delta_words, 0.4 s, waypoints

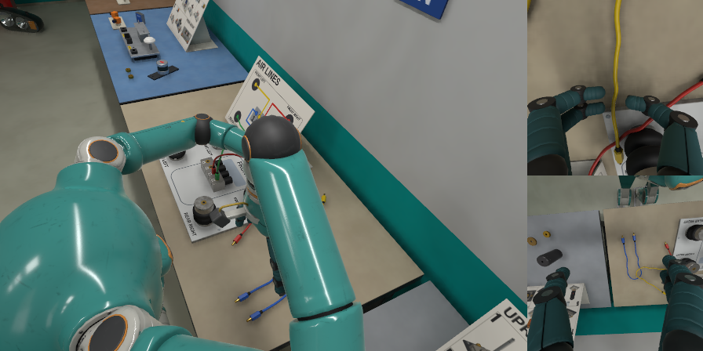R 27 507 335, 0 100 0, -41 0 91, 126, tips 0 -75 146, 12 74 147, -12 74 147. L 97 865 689, 0 100 0, -96 0 -26, 25, tips 0 22 129, 12 -20 130, -12 -20 130. Base. Camera 1668, 4 70 71, 100 -6 0

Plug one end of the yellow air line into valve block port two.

R right 0 L down 16 tipaway 0 close 1t500499501i500501501m500501501 B500500500
